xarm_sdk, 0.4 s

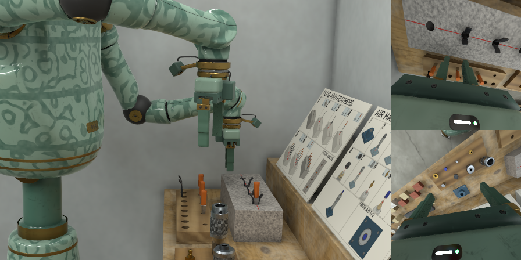R 471 -131 344, 0 0 -100, 0 100 0, 110. L 407 406 151, 2 0 -100, 31 -95 0, 30. Base. Camera 722 -1196 548, -25 95 -17, 96 26 3
right.set_servo_cartesian([471.2, -130.7, 344.2, 180.0, -0.1, -180.0])
right.set_gripper_position(850)
left.set_servo_cartesian([406.7, 405.6, 150.6, 179.7, -0.8, 18.1])
left.set_gripper_position(232)
base.move(0.0, 0.0, 0.0)

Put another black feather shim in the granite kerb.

right.set_servo_cartesian([471.0, -130.6, 344.2, 180.0, 0.0, -180.0])
left.set_servo_cartesian([312.8, 402.8, 141.7, 179.8, -0.1, 17.8])
base.move(0.2, 0.1, 0.0)
